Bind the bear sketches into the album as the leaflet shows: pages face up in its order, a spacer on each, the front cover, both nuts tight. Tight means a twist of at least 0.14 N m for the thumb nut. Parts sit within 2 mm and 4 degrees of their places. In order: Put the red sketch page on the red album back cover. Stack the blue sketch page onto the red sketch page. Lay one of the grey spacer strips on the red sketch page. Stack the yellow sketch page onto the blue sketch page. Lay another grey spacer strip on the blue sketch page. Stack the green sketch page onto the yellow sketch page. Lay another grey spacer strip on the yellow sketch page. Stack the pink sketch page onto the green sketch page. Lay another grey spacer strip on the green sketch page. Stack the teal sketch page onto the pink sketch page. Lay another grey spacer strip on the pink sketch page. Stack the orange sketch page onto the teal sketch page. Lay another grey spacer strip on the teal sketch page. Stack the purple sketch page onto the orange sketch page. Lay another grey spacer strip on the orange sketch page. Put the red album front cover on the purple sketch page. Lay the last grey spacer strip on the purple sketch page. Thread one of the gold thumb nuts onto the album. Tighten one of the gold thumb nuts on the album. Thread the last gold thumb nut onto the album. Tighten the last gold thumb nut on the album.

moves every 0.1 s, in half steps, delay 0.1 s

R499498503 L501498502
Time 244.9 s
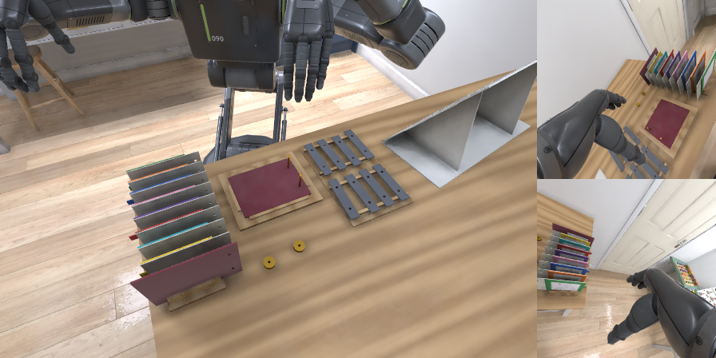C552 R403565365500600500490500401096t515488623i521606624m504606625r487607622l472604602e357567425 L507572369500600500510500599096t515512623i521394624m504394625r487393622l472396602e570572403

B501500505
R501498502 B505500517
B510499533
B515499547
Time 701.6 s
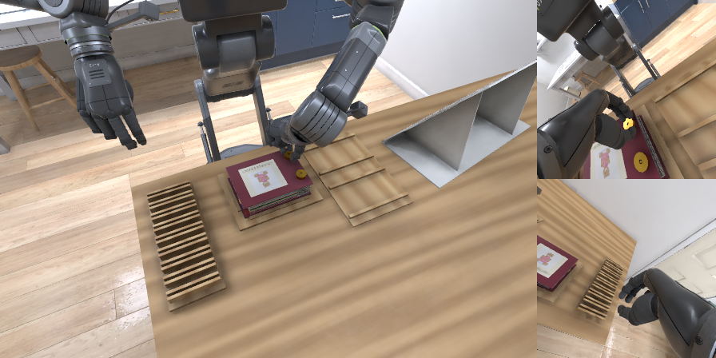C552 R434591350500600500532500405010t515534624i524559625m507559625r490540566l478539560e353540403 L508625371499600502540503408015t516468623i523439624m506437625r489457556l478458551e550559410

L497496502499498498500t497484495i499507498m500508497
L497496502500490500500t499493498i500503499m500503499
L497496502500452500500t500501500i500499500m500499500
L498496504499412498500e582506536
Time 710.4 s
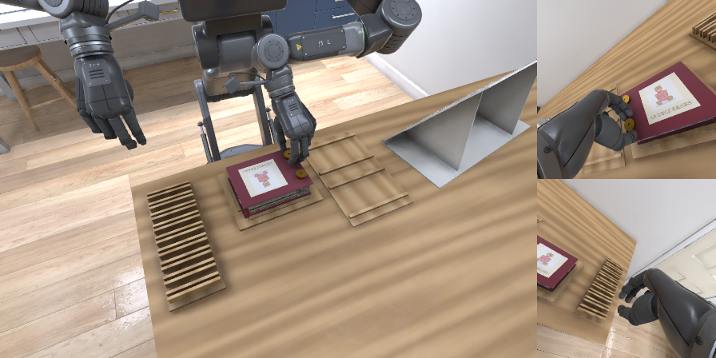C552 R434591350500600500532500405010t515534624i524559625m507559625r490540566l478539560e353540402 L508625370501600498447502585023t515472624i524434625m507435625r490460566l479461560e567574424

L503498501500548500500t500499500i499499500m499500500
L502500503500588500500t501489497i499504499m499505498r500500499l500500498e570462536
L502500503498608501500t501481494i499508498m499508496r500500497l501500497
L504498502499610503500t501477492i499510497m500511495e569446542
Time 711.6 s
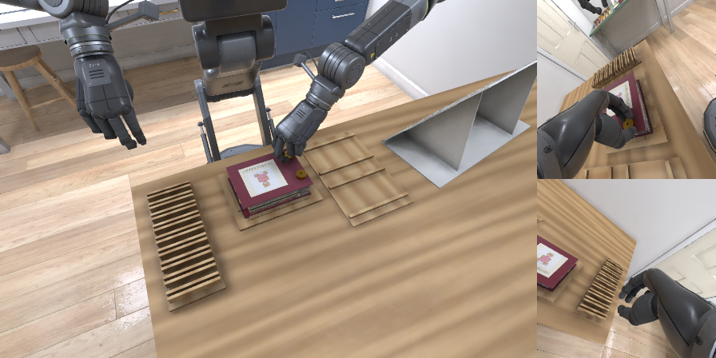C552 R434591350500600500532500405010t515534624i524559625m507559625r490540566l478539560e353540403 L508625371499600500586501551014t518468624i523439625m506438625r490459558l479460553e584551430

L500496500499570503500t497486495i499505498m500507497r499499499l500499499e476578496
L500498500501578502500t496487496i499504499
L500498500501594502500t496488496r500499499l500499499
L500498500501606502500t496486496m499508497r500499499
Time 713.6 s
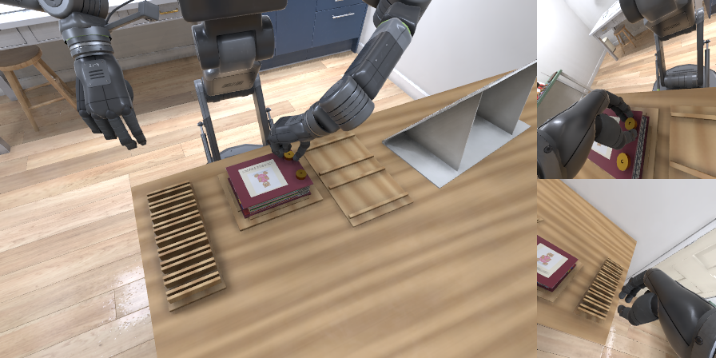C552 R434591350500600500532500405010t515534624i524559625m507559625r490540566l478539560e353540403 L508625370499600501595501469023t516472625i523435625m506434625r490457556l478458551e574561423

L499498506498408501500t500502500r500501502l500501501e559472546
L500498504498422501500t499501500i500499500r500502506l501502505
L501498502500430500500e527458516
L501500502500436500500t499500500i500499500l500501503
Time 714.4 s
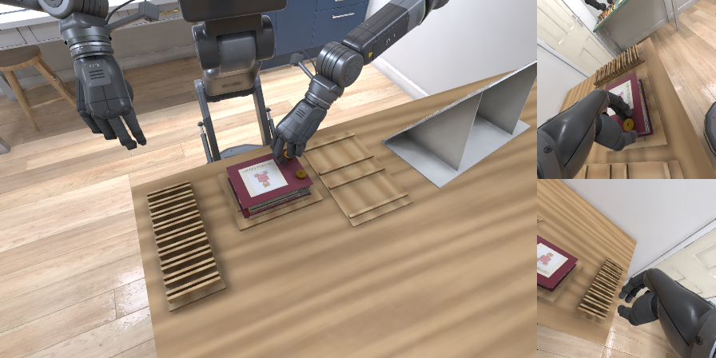C552 R434591350500600500532500405010t515534624i524559625m507559625r490540566l478539560e353540403 L508625371499600500570501572027t515475624i524432625m506432626r490459563l478460557e586555433

L500498500498418501500l500500502
L501496497498410501500r500501501
L502496499499398498500r500501501l501500501
L502498499499390498500r500501501e430552456
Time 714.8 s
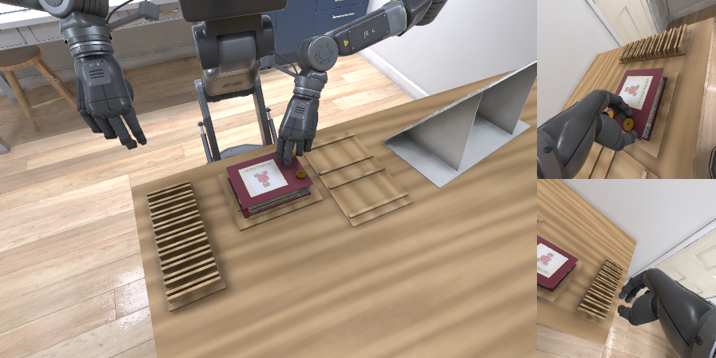C552 R434591350500600500532500405010t515534624i524559625m507559625r490540566l478539560e353540403 L508625370499600499515501599027t515475624i524432625m506432626r490459565l478460559e580567431

L500500500499388498500l501501501
L500498500501408497500
L500500504501452497500
L502500503502484499500
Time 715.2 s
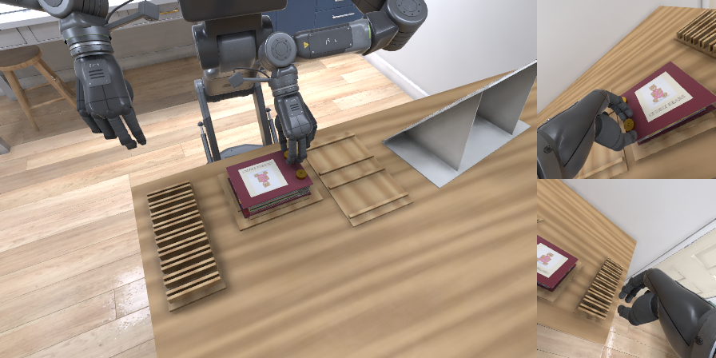C552 R434591350500600500532500405010t515534624i524559625m507559625r490540566l478539560e353540403 L507624370500600498448502585027t515475624i524432625m506432626r490460566l479461560e567575424

hold
L502498503502500499500
hold
hold
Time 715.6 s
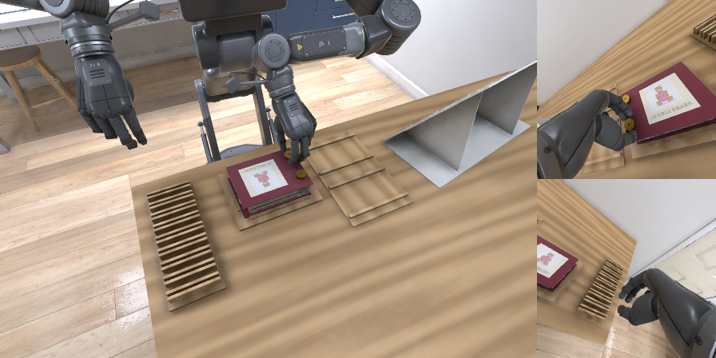C552 R434591350500600500532500405010t515534624i524559625m507559625r490540566l478539560e353540402 L508625370501600498445502584027t515475624i524432625m506432626r490460566l479461560e567575424

L501500502500502500500t500495500i500504500m500505500
L503500501500504500500e503492498
L503498501500506500500t500495500i500505500m500505500
L501498502499512498500t500495499i500502500m500503499
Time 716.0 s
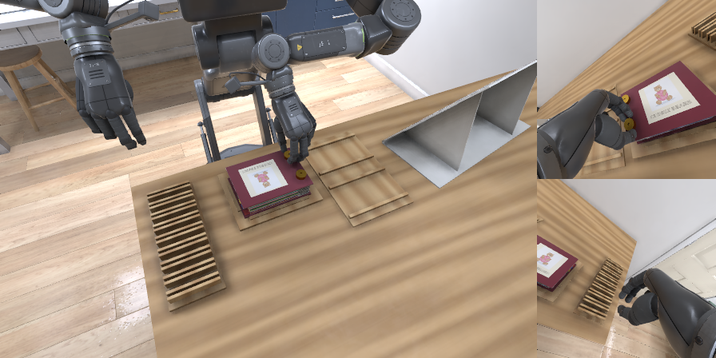C552 R434591350500600500532500405010t515534624i524559625m507559625r490540566l478539560e353540402 L508625370501600499447502585020t515471625i524436625m506436626r490460566l479461560e567574424

L501500502500548500500t502482494i499507498m500508496r500499498l500500498
L501498502500588500500t503473489i498511496m500513494r500500497e570462536
L504498502500608500500t502477492i499508497m500511495r500500497l501500497
L504496502499608503500t500478492i499509497m500512495r500500497e566446541
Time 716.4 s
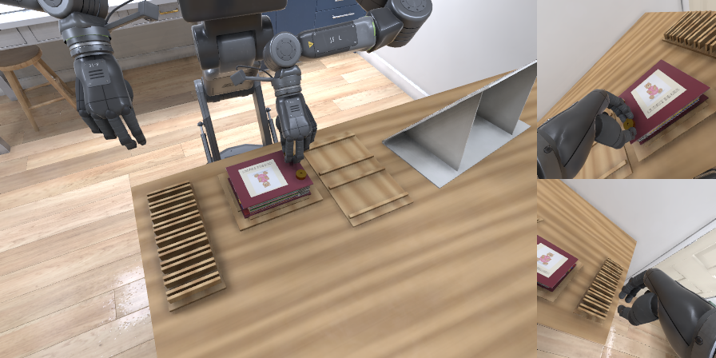C552 R434591350500600500532500405010t515534624i524559625m507559625r490540566l478539560e353540402 L508625371501600499488501599015t517468624i523439625m506438625r490460564l479461558e578568430

L503496501499602503500t499479492r500500497l501499497
L501498502499590503500t498481494i498508498m499511496r500500497e529432508
L501498502499582503500t498484495i498506498m499509497r500500497l500500498
L503498501501568502500t498485495i499505498m500508497r500500497l500500498
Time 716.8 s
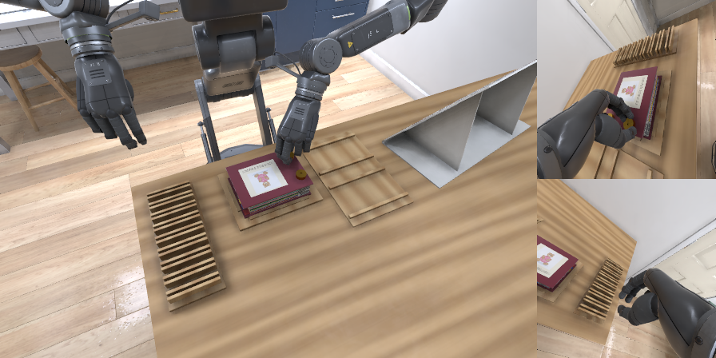C552 R434591350500600500532500405010t515534624i524559625m507559625r490540566l478539560e353540403 L508625371500600499556501583015t517468624i523439625m506437625r490460560l479460555e586554432

L502498499501560502500t498487496i500504498m500507497l500500498
L502498499498556501500t498488496i500504499r499499498l500499498
L502496499498560501500e491522494
L502496499500566500500t498487496l500499499e487558499
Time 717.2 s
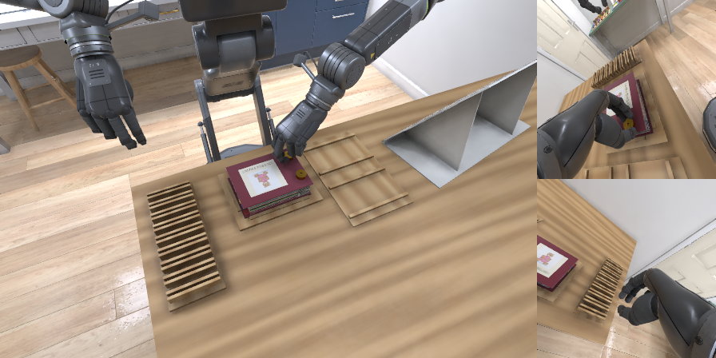C552 R434591350500600500532500405010t515534624i524559625m507559625r490540566l478539560e353540403 L508625371499600499586501551016t516469624i524439625m506437625r490459557l479460552e584551430

L502498499501570502500t498486496r500499499l500499499e475576494
L502498499501578502500
L500498500501594502500
L499498498501606502500t497488496r500498499
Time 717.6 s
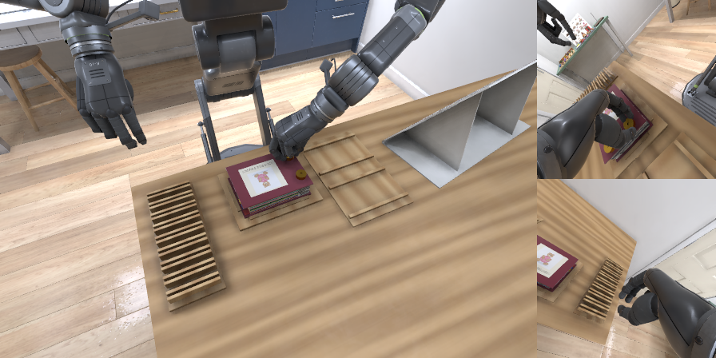C552 R434591350500600500532500405010t515534624i524559625m507559625r490540566l478539560e353540403 L508625371499600500600501499015t517468624i524439625m506437625r490459556l478459551e576562426

L497498499501614502500
L498498501500612500500e399488433
L498496501502614499500e393474437
L498496501502596499500t497486495i499505498
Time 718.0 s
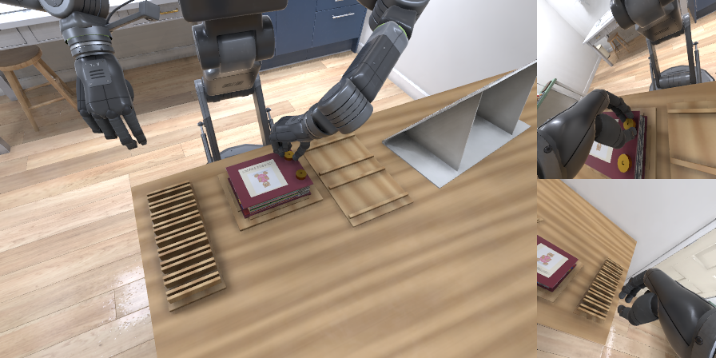C552 R434591350500600500532500405010t515534624i524559625m507559625r490540566l478539560e353540402 L508625370498600501568502426016t516468624i524439625m506437625r490457556l478459551e556561412

L497496502502554499500
L498496504
Lt497484495i498507498m500509497
Lt497482494m500510496
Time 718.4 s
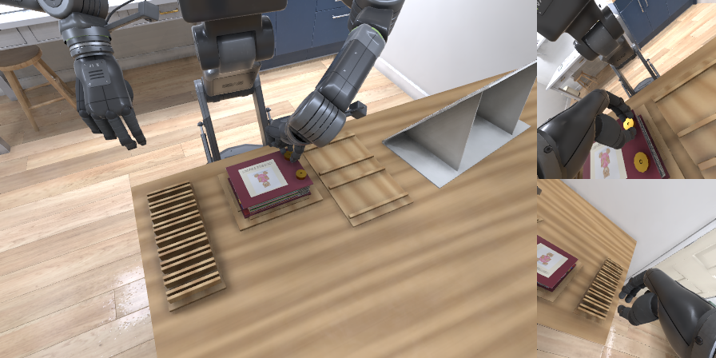C552 R434591350500600500532500405010t515534624i524559625m507559625r490540566l478539560e353540402 L508625370499600502539502408015t516468624i524439625m506437625r490457556l478459551e550560410

Lt498482494
hold
Lt498483495
Lt498489497i500504499m500506498
L497496502500498500500t500497500i500501500m500502500
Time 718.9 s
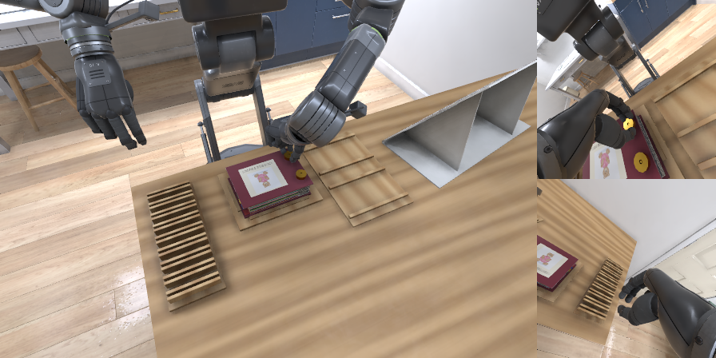C552 R434591350500600500532500405010t515534624i524559625m507559625r490540566l478539560e353540403 L508625370500600502539502408016t516469624i523439625m506437625r490457556l478459551e550560410

L497496502500484500500t500501500i500499500m500499500
L498496504500442500500i499499500m500499500e550504520
L499498503500406500500t499501499i499498499m500498499
L502498503498392501500t499501500i500498500m500497500e600508555
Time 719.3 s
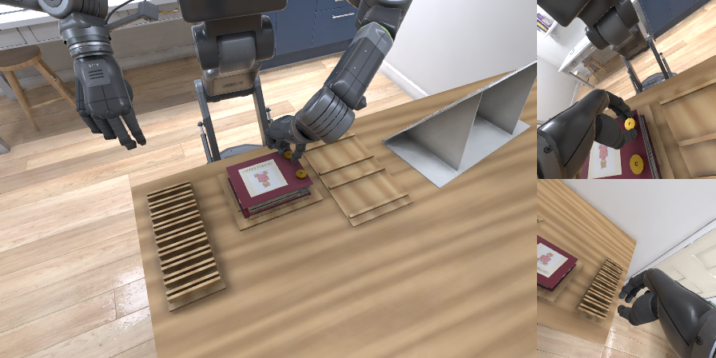C552 R434591350500600500532500405010t515534624i524559625m507559625r490540566l478539560e353540403 L508625370500600502571501429021t515471624i523436625m506435625r490457556l478459551e560561414

L502498503498388501500t500502500i500498500m500497500
L501496506500386500500t501502499e593496567
L500498504499392503500r500501501l500501501
L499496503499410503500t500501500i500499500m500499500r500501502l501502503e555470543
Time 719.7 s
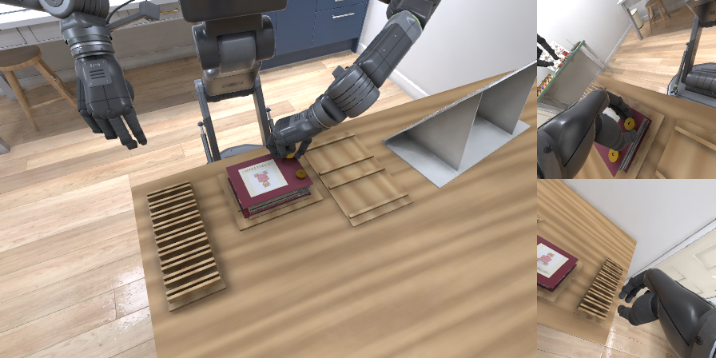C552 R434591350500600500532500405010t515534624i524559625m507559625r490540566l478539560e352540403 L508625370499600500600501502025t516473623i523434625m506433625r490457556l478459551e579560427

L499498503498424501500i500498500r500502506l501502505
L501498502498432501500r500501504
L500500504500436500500
L499496503500438500500r500502503l500500502e511492510
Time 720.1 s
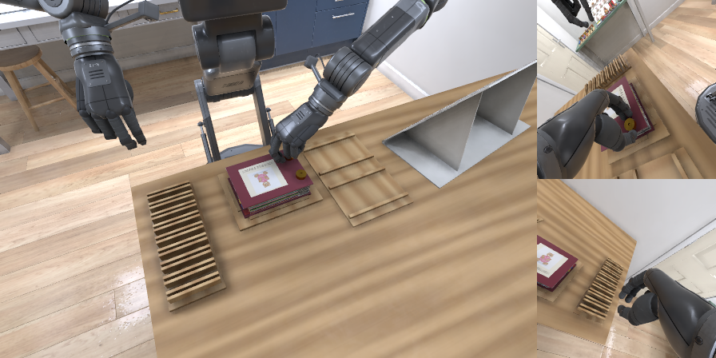C552 R434591350500600500532500405010t515534624i524559625m507559625r490540566l478539560e353540403 L508625370499600499585501552027t516474624i523432625m506432625r490459561l479461556e585553431

L499498503500440500500r500502503
L499500503500436500500r500501503l500500502
L501498502498426501500l500500502
L502496499498416501500r500499501
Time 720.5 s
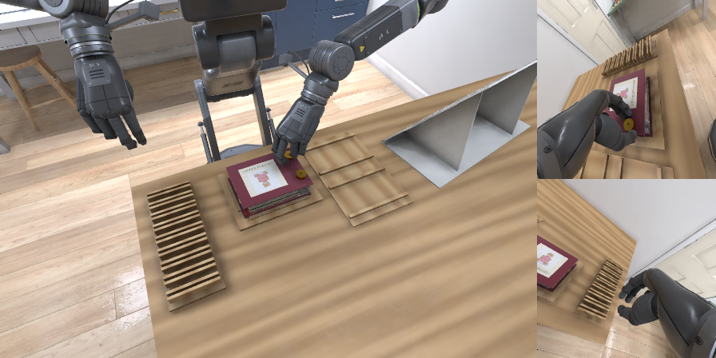C552 R434591350500600500532500405010t515534624i524559625m507559625r490540566l478539560e353540403 L508625371499600499552501585027t515474624i523432625m506432625r490461564l478461558e585558433

L502496499497406499500r500499501
L500498500499398498500r500499501e447554467
L500498500499390498500
L502498499499388498500e414546450
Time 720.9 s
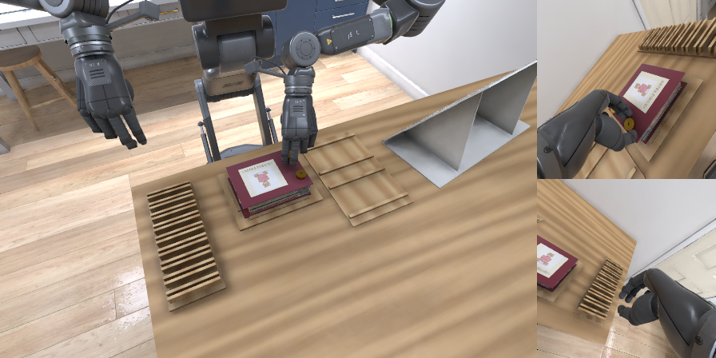C552 R434591350500600500532500405010t515534624i524559625m507559625r490540566l478539560e353540403 L508625370500600498481502598027t515474624i523432625m506432625r490460566l478461559e576570428

L501498502499414498500
L501498502501460497500
L502500503502490499500
hold
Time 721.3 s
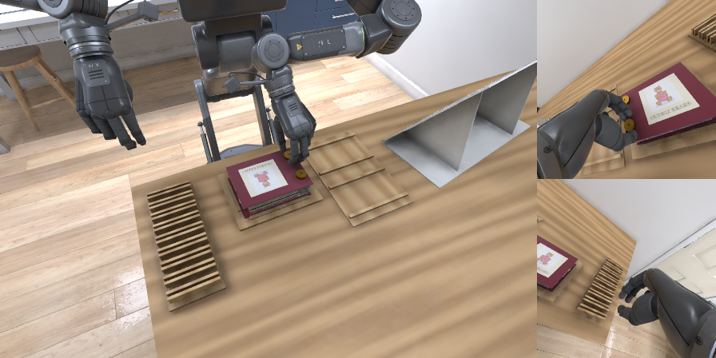C552 R434591350500600500532500405010t515534624i524559625m507559625r490540566l478539560e353540402 L508625370501600498446502584027t515474624i523432625m506432625r490460566l478461559e567574424

Lm500501500
Lt500496500i500504500m500505500
L501500502502502499500m500505500
L501500502502504499500i500504500m500505499
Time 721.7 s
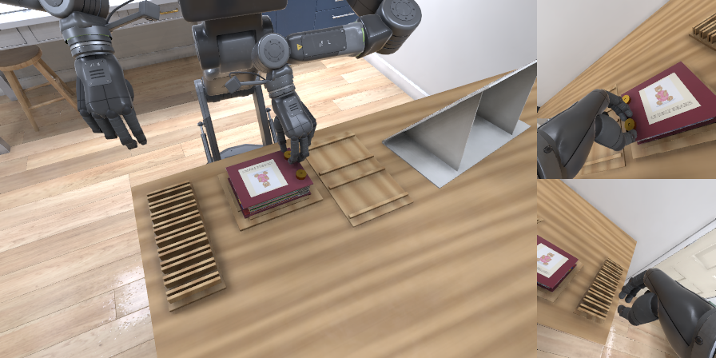C552 R434591350500600500532500405010t515534624i524559625m507559625r490540566l478539560e353540402 L508625370501600499446502584021t516471624i523435625m506436626r490460566l478461559e567574424

L502500503500506500500t499501500m500501499
L502500503500532500500t501485496i499506498m500508497r500500499l501500499
L502498503500574500500t502474491i499511496m499512495r500500497l501500497e561466530
L504498502500602500500t502480493i499508497m499510496
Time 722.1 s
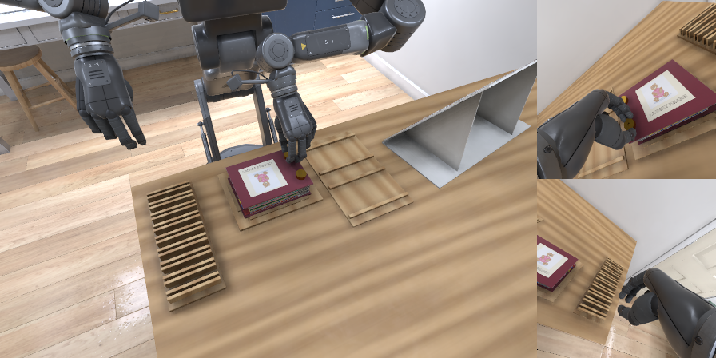C552 R434591350500600500532500405010t515534624i524559625m507559625r490540566l478539560e353540402 L508625370501600499471501596016t516469624i523439624m506438625r490460564l479461558e573571427

L504498502499610503500t501479492i499508497m500511495r500500497l501500497e573448544
L501498502499604503500t500478492i499509497r500500497
L501498502499592503500t499476491i498512497m500514495l500500498e536438515
L501498502501586502500t499475490i498512496m499514494r500500497l500500498
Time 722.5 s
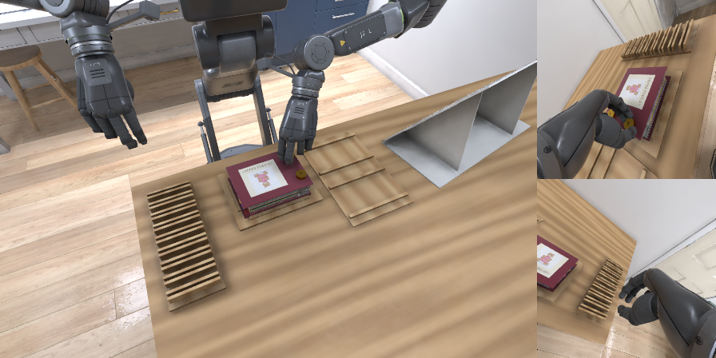C552 R434591350500600500532500405010t515534624i524559625m507559625r490540566l478539560e353540403 L508625371500600499543501590015t517468624i523439624m507438625r491460561l479461555e585560433

L501498502501574502500t499477491i498510497m499513495l500500498
L501498502499562503500t499480492i499508497m499511495r499499497l500499498
L503498501499556503500t498482494i499507498m500510496
L503498501500558500500t498486496i500505499m500508497l500499499
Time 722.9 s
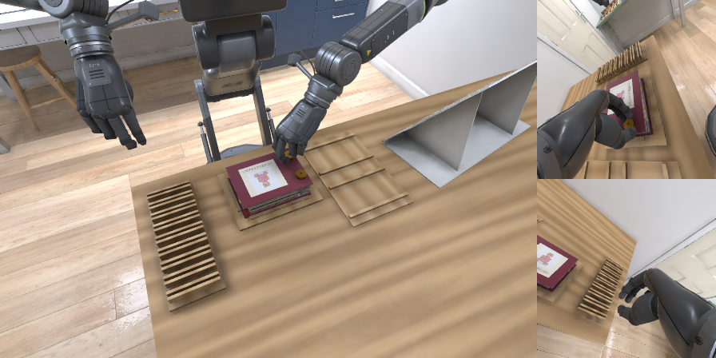C552 R434591350500600500532500405010t515534624i524559625m507559625r490540566l478539560e353540403 L508625371499600499581501559015t517469624i523439625m506438625r490459557l479460552e585550431

L501498502500564500500t498485495i499505498r500499499l500499499e487540494
L501498502500570500500e479574497
L501498502501574502500t497486495i499504498m500507497r500499499l500499499
L501498502501588502500i499505499m500508497r500499499
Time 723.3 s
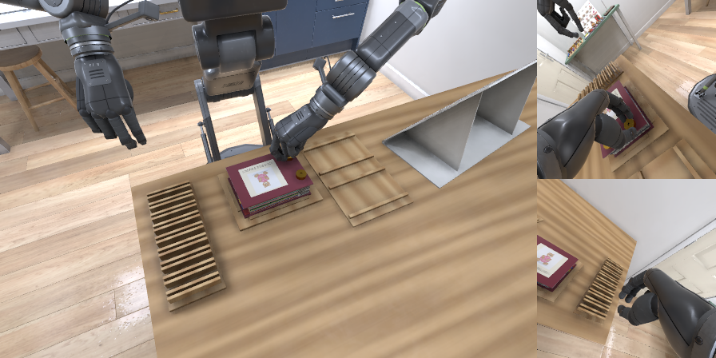C552 R434591350500600500532500405010t515534624i524559625m507559625r490540566l478539560e353540403 L508625371499600500599501514016t517469624i523438624m506438625r490458557l478459551e581560429

L501498502500602500500t497483494i499507498m500510496
L501498502500610500500t498481493i499508497m500511495
L501498502502614499500r500499500
L499498503502612499500i499507498e395480434
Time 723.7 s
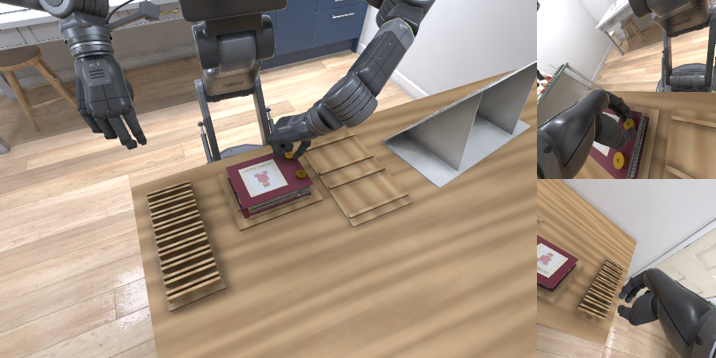C552 R434591350500600500532500405010t515534624i524559625m507559625r490540566l478539560e353540403 L508625371498600501580502440015t516469624i523439624m507438625r490457556l478458551e564563417

L499496503502608499500t498480493
L499496503502572499500t498479493i499508498
L499496503502530499500
Lt498480493i499507497
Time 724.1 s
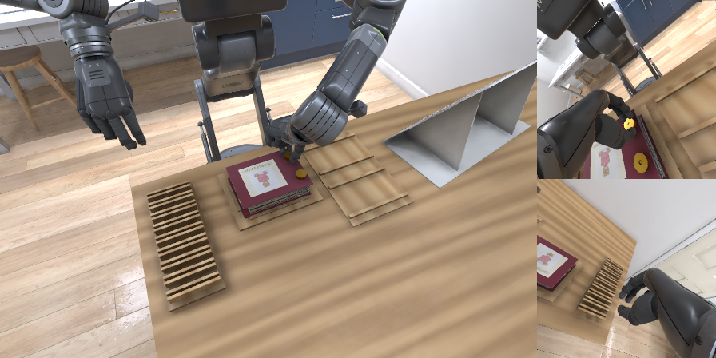C552 R434591350500600500532500405010t515534624i524559625m507559625r490540566l478539560e353540402 L508625370499600502540503408015t516469624i524439625m507438625r490457556l478458551e550560410

Lt498482494i499506498m499511496
Lt498483494m499510496
Lt497490497i499503499m499507497
Lt498491497i499503499m500506497
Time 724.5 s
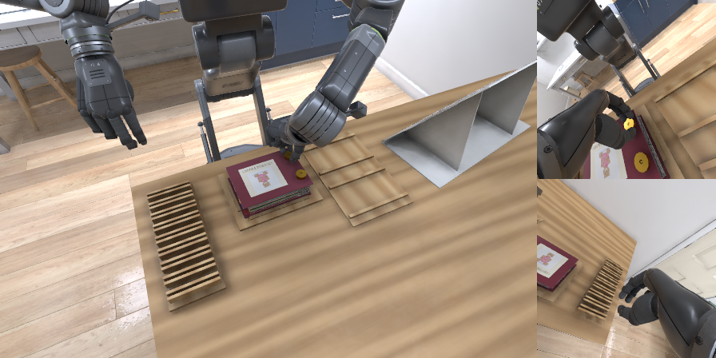C552 R434591350500600500532500405010t515534624i524559625m507559625r490540566l478539560e353540403 L508625370499600503540503408016t516469624i524439625m506437625r490457556l478458551e550560410

Lt499496499i500501500m500503499
L500496504500492500500t500499500i501500500m500499500
L500496504499456498500t500501500i500499500m500499500e540502515
L502498503499414498500t500501500i500498500m500498500
L502498503500394500500t500501500i500497500m500497500e597512553
